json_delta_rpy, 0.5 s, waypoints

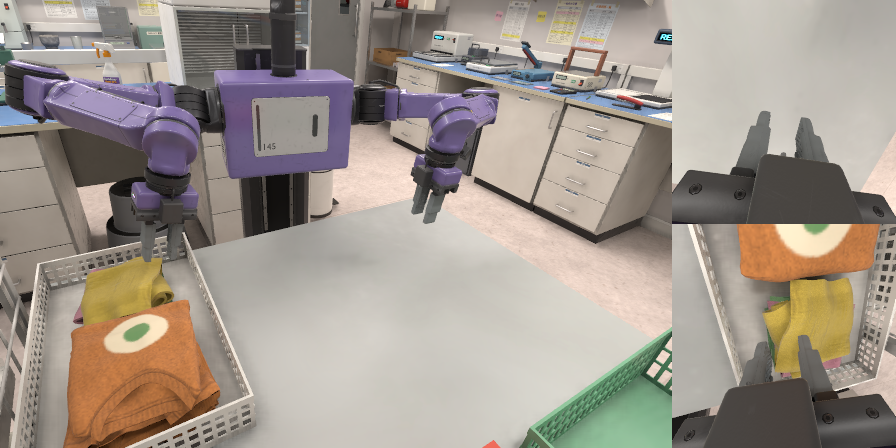R 445 -326 914, 5 -25 -97, 25 -93 26, 31. L 449 217 916, -7 -6 -100, -98 -16 7, 30. Base. Camera 1072 -247 1319, -80 32 -51, 35 94 5

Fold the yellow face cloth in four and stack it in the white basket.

{"right": {"position": {"x": 17.1, "y": 22.4, "z": -20.5}, "rotation": {"roll": -25.1, "pitch": -6.7, "yaw": -6.0}}, "left": {"position": {"x": 0.1, "y": 0.0, "z": -0.1}}}
